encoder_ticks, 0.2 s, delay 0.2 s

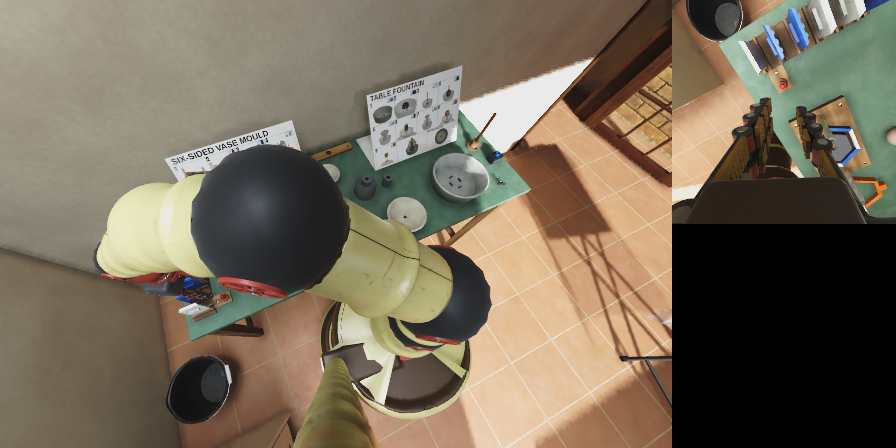R joints -66 11 28 94 0 46 -8, 258 503 197, 0 0 -100, 96 -29 0, 30. Torso joints 255. Camera 32 183 903, 40 -11 -91, -26 -97 1
1302,2177,2368,3119,2047,2573,1960,30,255

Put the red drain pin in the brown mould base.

1300,2248,2421,3107,2052,2455,1702,30,255
